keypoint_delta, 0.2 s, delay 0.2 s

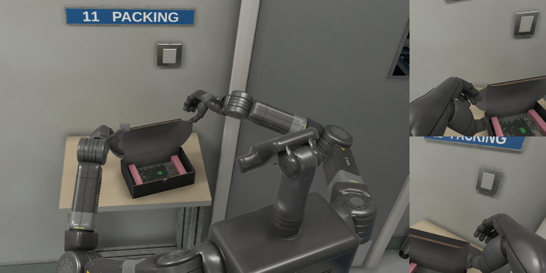R 26 932 1266, -53 84 11, -26 -28 92, 35, tips 15 22 125, 21 72 125, 4 72 125, -12 72 122, -27 75 109. L -189 972 1132, 40 80 44, 51 20 -84, 35, tips 15 -22 125, 21 -72 126, 4 -71 125, -13 -73 122, -28 -74 109. Base. Camera 2008, 5 63 78, 100 -8 0

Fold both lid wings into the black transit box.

R488513556519500454524526469t500500500m500500500r500501500l500500500 L486474571487511474480530460t500500500l500500500
